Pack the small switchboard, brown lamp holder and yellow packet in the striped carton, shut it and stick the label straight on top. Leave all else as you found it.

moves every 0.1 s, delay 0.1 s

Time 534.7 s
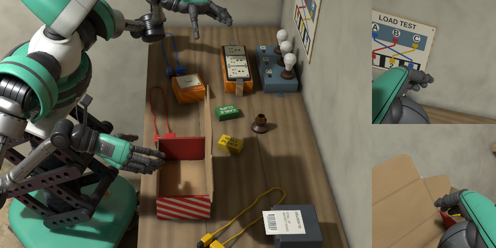C541 R478740501571550550563488423096t515488623i521606624m504606625r487607622l472604602e364776494 L526717614546553429411525461096t515512623i521394624m504394625r487393622l472396602e471764693

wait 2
Li501500500r500511501l500502501
Li502500500m501500500r500542494l502524507
Li502500500m502500500r502563467l506554496
Lr503550448l507560468
Ll505537455
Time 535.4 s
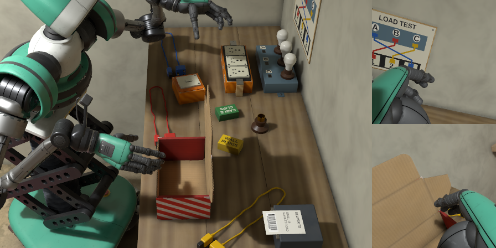C541 R478740501571550550563488423096t515488623i521606624m504606625r487607622l472604602e364776494 L526717614546553429411525461096t515512623i523395624m505394625r488439613l474425609e471764693

Ll501510465
Ll500500486
Lr500499495l500499495
Rt500499499i500502499 Ll500499497
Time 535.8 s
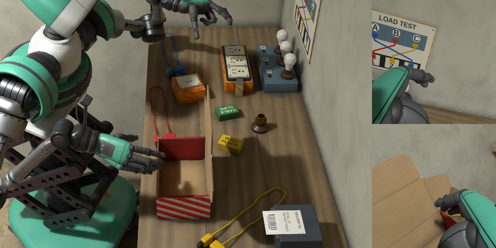C541 R478740501571550550563488423096t515488623i521606624m504606625r487607622l472604602e364776494 L526717614546553429411525461096t515512623i523394624m506394625r490461570l478462563e471764693

Rt500492497i500509496m500505498r500503499 Lr500500498l501500498
Rt498485492i500518489m500512493r500509495l499505497 Lr500500499
Rt500481488i500521486m500520487r500515490l499511492
Rt500484488i500515489m500514489r500516488l498517485
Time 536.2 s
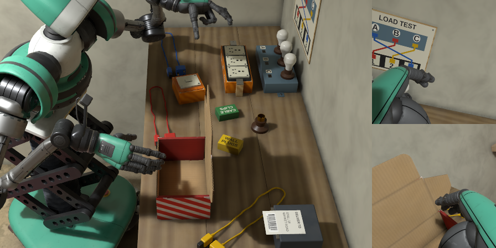C541 R478740501571550550563488423096t515480620i521614621m504612623r487610620l472606602e364776494 L526717614546553429411525461096t515512623i523394624m506394625r490460567l479461560e471764693

Rt499490491i500509492m500510492l499513488
Rt500496494i500504495m500506494r500508493
Rr500506495l499504495
Rl499503496 Li500501501
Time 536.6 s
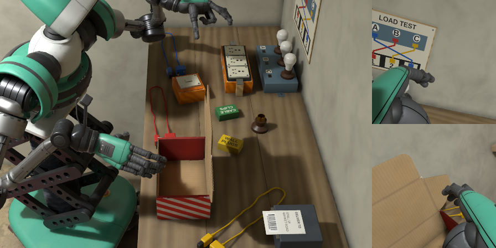C541 R478740501571550550563488423096t514464607i521629608m504628610r487627608l470622588e364776494 L526717614546553429411525461096t515512623i523394624m506394625r490460566l479461560e471764693

L502503496503504499500t500498501m500502500
L505508491508509496500t500499500i500503501m500501500
L506511487511513495500t500499500i501501500
L507511486512514495500t500497501i501499500m500501500
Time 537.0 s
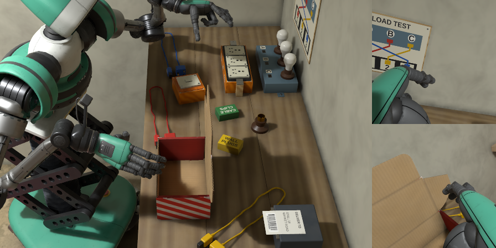C541 R478740501571550550563488423096t515464606i521630607m504630608r487631604l470623586e364776494 L527718612543556429410529469096t515511623i523397625m506395625r490460566l479461560e471764693

L507511485512514495500t500495501i500499499
L507512485512514494500t500490502i500499500m500503500r500500499l500499499
L507512485512514494500t500497500r500499500
L506511486512513495500t500499500i500500499m500505500
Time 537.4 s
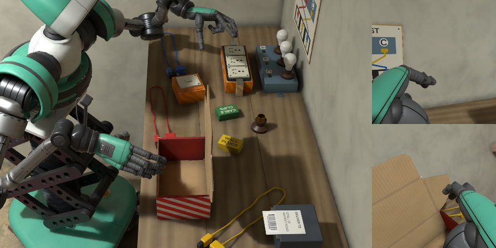C541 R478740501571550550563488423096t515464606i521630607m504630608r487631604l470623586e364776494 L529724605533566432408540494092t515505625i523400626m506396625r490460566l479461560e470763695

L506511486512513495500t500500499m500505500l500500501
L507511485512514495500i500503499m500505500
L507511485512514495500t500498500i500504500m500504500
L506511485511514494500t500494501i500503500r500500499l500500499
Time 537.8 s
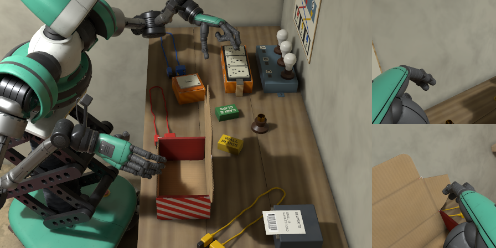C541 R478740501571550550563488423096t515464606i521630607m504630608r487631604l470623586e364776494 L532730599525576439413545521086t516503624i523402625m506402625r490459566l479461560e473760693

L506512485511514494500t500485501i500506501m500507500r500500497l500500498
L506512484512514494500t500498500i500501500m500501500r500501500l500501500
L505512484511514494500t500491500i500506500m500506500r500500499l500500499
L505512484511514494500t499504499i500500499m501501500r500500502l500500501
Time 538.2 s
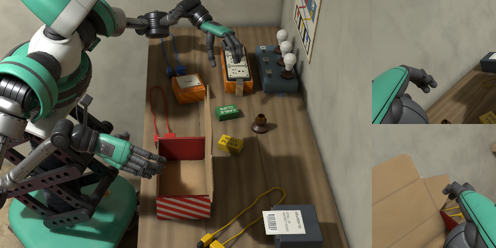C541 R478740501571550550563488423096t515464606i521630607m504630608r487631604l470623586e364776494 L535735593519584449424546546071t516493625i523407626m506408625r490460565l479461559e477759689

L505513484511514494500t500499500m501502500r500500501
L504513483510515494500t500503499i501500500
L503514483509515494500i500503500m500501500
Rl500502498 L503514483509516494500i500502500
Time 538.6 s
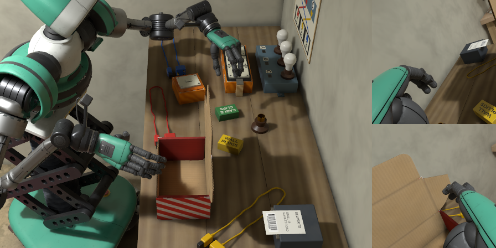C541 R478740501571550550563488423096t515464606i521630607m504630608r487631604l470623585e364776494 L537741586517590459441542569070t515494625i524408625m507410625r490460566l478461559e482758683

L503514483509516494500i500502500m500502500
L502514483508516494500t500499500i500502500
L501515482507516494500
L501515482507516493500
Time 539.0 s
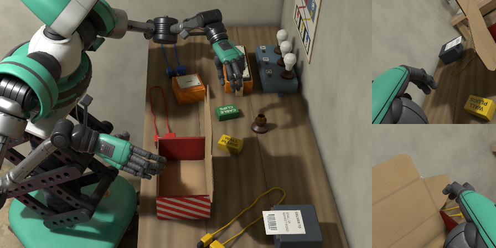C541 R478740501571550550563488423096t515464606i521630607m504630608r487631604l469625583e364776494 L538748579516593467463536585069t515495624i524411625m507411625r490460566l478461560e485757675

L501515482506517493500
L500515482506517494500
L500516482506517494500
L500516482505517494500
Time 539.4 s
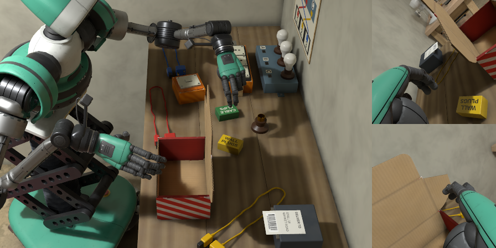C541 R478740501571550550563488423096t515464606i521630607m504630608r487631604l469625583e364776494 L538754572517594472486531594068t515494624i524412625m507412625r490460566l478461560e488757667

L499516482505517494500
L499516482505517494500
L499515482505517494500
L499516482505517494500
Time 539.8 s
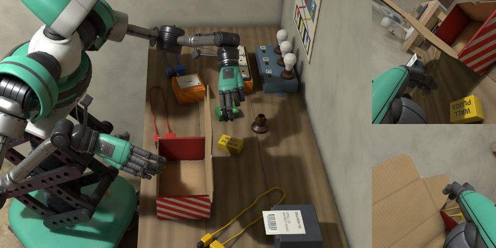C541 R478740501571550550563488423096t515464606i521630607m504630608r487631604l469625583e364776494 L538762563519595475516522596068t515494624i524412625m507412625r490460566l478461560e490756657

L499516482505518494500
L499516482505518494500
L499511487504513496500
L500505494502505498500
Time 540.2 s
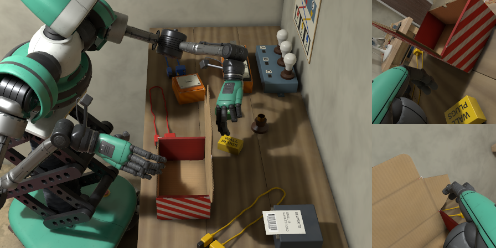C541 R478740501571550550563488423096t515464606i521630607m504630608r487631604l469625583e364776494 L538769556521595477543512589068t515494624i524412625m507412625r490460566l478461560e491753646

hold
L500499501
Lt500498500i500501500
L502508500t500495500i500506500m500505500
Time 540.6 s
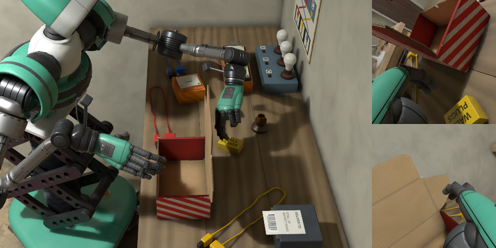C541 R478740501571550550563488423096t515464606i521630607m504630608r487631604l469625583e364776494 L538770554521595478547510588068t515494624i524412625m507412625r490460566l478461560e491752644

L505520500500498500500t500494500m500506500
L505526500t500490500i500510500m500510500
L502525500i500509500m500509500
L500524500t500496500i500505500m500505500
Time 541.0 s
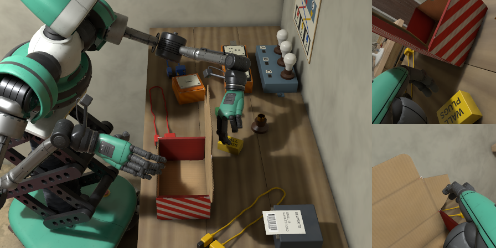C541 R478740501571550550563488423096t515464606i521630607m504630608r487631604l469625583e364776494 L540777554522595478546510588054t515488624i524419625m507418625r490460566l478461560e491755644

L500523500t500497500i500505500m500505500
L500517500t500502500i500505500m500505500
Lm500505500
Lt500497500i500500499m500501500
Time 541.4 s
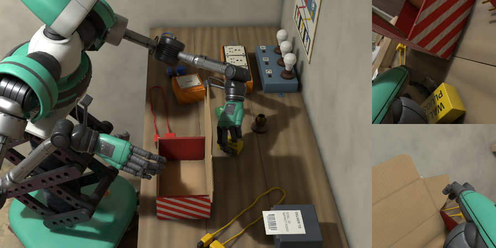C541 R478740501571550550563488423096t515464606i521630607m504630608r487631604l469625583e364776494 L540786554522595478546510588043t515483624i524425625m507425625r490460566l478461560e489759644

Lt501491499i500500499m500501499r500500498l500500499
Lt501486499i500502500m500502499r500500497l501500497
Li499504500m500504499
Li499506500m499506499r500500497l501499497
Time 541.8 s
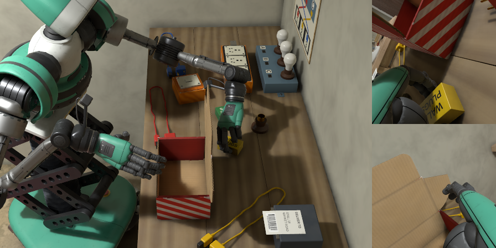C541 R478740501571550550563488423096t515464606i521630607m504630608r487631604l469625583e364776494 L540787554522595479546509589042t515482624i524426625m507426625r490460564l479461558e489759644

Lt501489498i499507499m499507498r500500497
Ll500500498
L500491500t502488498r500500497l500500498
L500477500
L499466504499498500500t501488498r500499497l500499498e506487506
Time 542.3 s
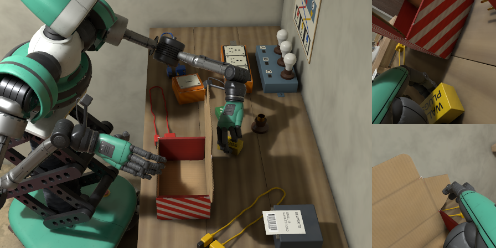C541 R478740501571550550563488423096t515464606i521630607m504630608r487631604l469625583e364776494 L540786554522595479546509588040t515482624i523427625m506427625r491460560l479460554e489759644

L496463511499496501500
L493467522499492502500
L490475534499488502500m500505499r499499499l500499498
L488481543498485503500
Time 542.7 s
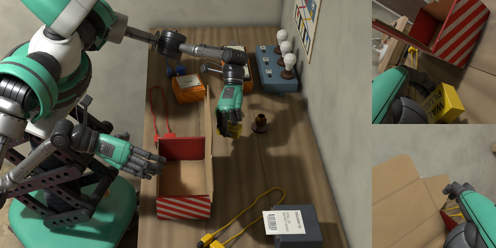C541 R478740501571550550563488423096t515464606i521630607m504630608r487631604l469625583e364776494 L538771559522595479540511591040t515482624i523427625m506427625r491459558l479459553e491755650

L487483546497483504500
L486484546498483504500t500488498r500499499
L486484545498483503500
L487484545498483503500
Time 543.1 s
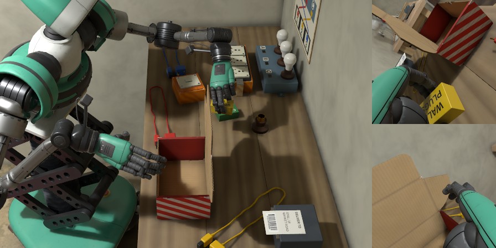C541 R478740501571550550563488423096t515464606i521630607m504630608r487631604l469625583e364776494 L533764575523595481519515597040t515482624i523427625m506427625r490458557l478458551e487758671

L487484546497483503500e479491547
L490488534498488503500e483490536
L495494515499495502500
hold
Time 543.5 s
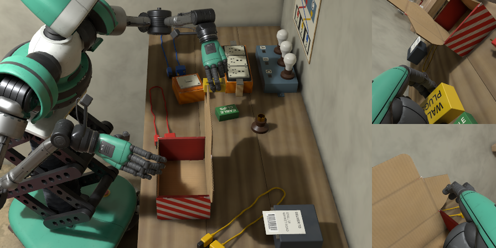C541 R478740501571550550563488423096t515464606i521630607m504630608r487631604l469625583e364776494 L527757596524596483493519598040t515482624i523427625m506427625r490458556l478458551e478755690

hold
hold
R499496501 L500497501
R498491501e496488499 L499491502e498495498
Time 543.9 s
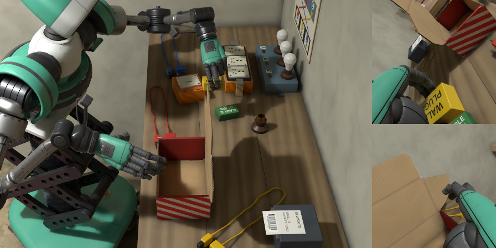C541 R478740501571550550563488423096t515464606i521630607m504630608r487631604l469625583e364776494 L527757596523596483492519598040t515482624i523427625m506427625r490458556l478458551e478755690

R498484500500500499500e492479499 L499484501500500499500e496489496
R498478500e492472499 L499477500e495482496
R498476501e494469497 L498475500e496479495
R499473501e495467495 L499473500e496477495
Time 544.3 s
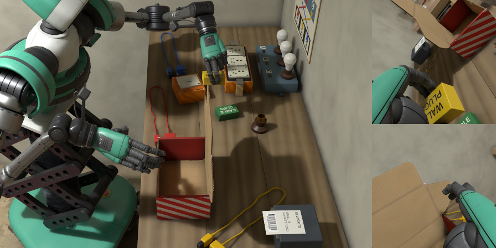C541 R477733501571549550563487423096t515464606i521630607m504630608r487631604l469625583e362769493 L527750597524596483492520598040t515482624i523427625m506427625r490458556l478458551e477750689

R500475500e495469496 L500475500e496478496
R501479499e495472498 L501478500e496479497
R500482500e495475500 L500481500e495480498
R500481500e495475500 L500482500e495480498
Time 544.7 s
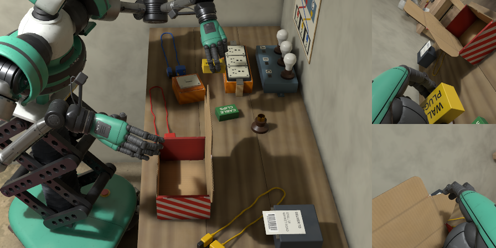C541 R477722501571549550563487423096t515464606i521630607m504630608r487631604l469625583e360755491 L527739597524596483492519598040t515482624i523427625m506427625r490458556l478458551e475740687

R500480500e496474499 L500481500e495479498
R500480500e496474499 L500479500e496479497
R500481500e496475499 L500480500e496480497
R500481500e496475499 L500481500e496480497
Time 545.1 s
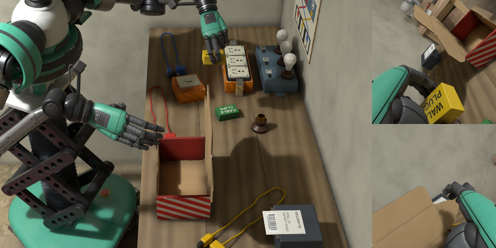C541 R477714501571549550563488423096t515464606i521630607m504630608r487631604l469625583e358744491 L527731597524596483492519598040t515482624i523427625m506427625r490458556l478458551e474731686

R500481500e496474499 L500481500e496480497
R500480500e496473498 L500480500e496480497
R500480500e497473498 L500480500e497480496
R501482500500500501500e496474498 L500482500e497481496
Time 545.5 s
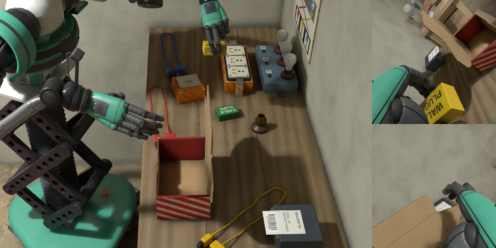C541 R477705501571549550563487423096t515464606i521630607m504630608r487631604l469625583e356733490 L527722597524596483492519598040t515482624i523427625m506427625r490458556l478458551e472723685

R501486499e495475500 L501486500e495483497
R500492499e495482501 L501492499e496488498
R500498500e496491500 Le498496498
hold
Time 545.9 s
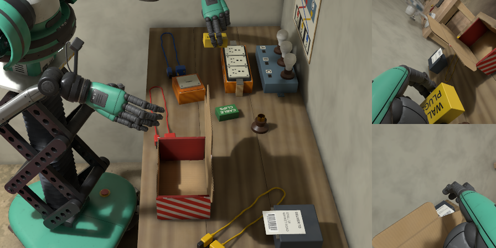C541 R478699501571550550563488423096t515464606i521630607m504630608r487631604l469625583e354722490 L527716596524595483492520598040t515482624i523427625m506427625r490458556l478458551e470715683

hold
hold
hold
hold
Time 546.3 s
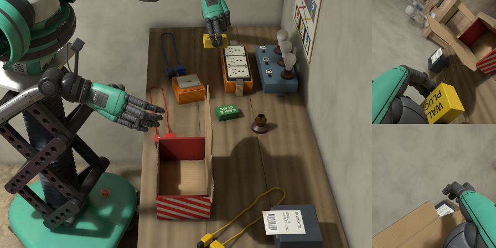C541 R478700501571550550563488423096t515464606i521630607m504630608r487631604l469625583e354722490 L527717596524596483492519598040t515482624i523427625m506427625r490458556l478458551e470716683

R500498503502500500500 L499499501500500501500
R501497508507498499500e500500500
R502496514513497497500e499501501
R502494519520495496500e498501501
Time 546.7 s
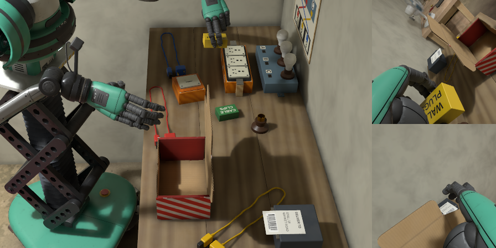C541 R478698504571545555564493424096t515464606i521630607m504630608r487631604l469625583e354722490 L527716597523596483492519598040t515482624i523427625m506427625r490458556l478458551e470716683

R501492524527494496500e499502501
R501487527534493496500e499502501
R500483528540493496500e499502502
R498479525546493497500e498502502
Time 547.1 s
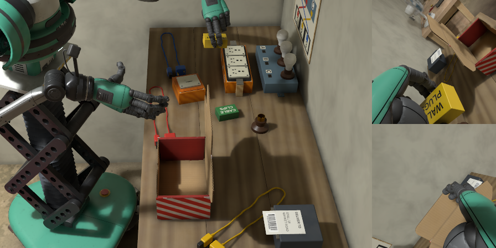C541 R479694513567518572570516430096t515464606i521630607m504630608r487631604l469625583e354723490 L527717597523596483492519598040t515482624i523427625m506427625r490458556l478458551e470716683

R497477520553492499500e497502502
R497476513558492501500e498503503 L500499500
R498477503562492503500e498503503
R500481493567493505500e498504503
